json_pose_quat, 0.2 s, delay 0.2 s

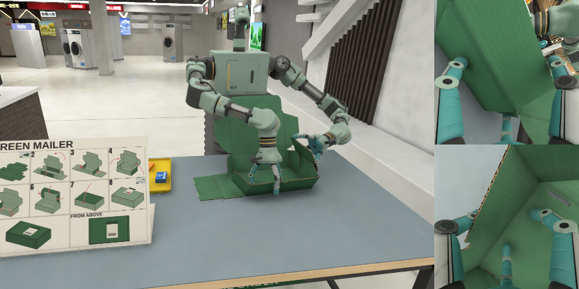R 632 -29 26, 31 2 -95, -95 -6 -31, 88, tips 0 -52 147, 46 26 147, -44 26 146. L 497 134 84, 23 -94 -24, 6 -23 97, 142, tips 0 83 146, 69 -42 147, -73 -42 146. Base. Camera 1437 -387 553, -90 18 -39, 19 98 2
{"right": {"position": [0.632, -0.029, 0.026], "rotation": [0.112, -0.720, 0.676, -0.107], "gripper": 0.088, "thumb": [0.000, -0.052, 0.147], "index": [0.046, 0.026, 0.147], "middle": [-0.044, 0.026, 0.146]}, "left": {"position": [0.497, 0.134, 0.084], "rotation": [0.611, 0.782, 0.095, 0.073], "gripper": 0.142, "thumb": [0.000, 0.083, 0.146], "index": [0.069, -0.042, 0.147], "middle": [-0.073, -0.042, 0.146]}, "base": [0.000, 0.000, 0.000]}

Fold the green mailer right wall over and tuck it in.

{"right": {"position": [0.630, -0.026, 0.011], "rotation": [0.115, -0.718, 0.678, -0.107], "gripper": 0.096, "index": [0.037, 0.032, 0.147], "middle": [-0.057, 0.033, 0.147]}, "left": {"position": [0.517, 0.132, 0.084], "rotation": [0.619, 0.777, 0.091, 0.072], "gripper": 0.133, "thumb": [0.000, 0.082, 0.147], "index": [0.070, -0.036, 0.148], "middle": [-0.069, -0.040, 0.147]}}
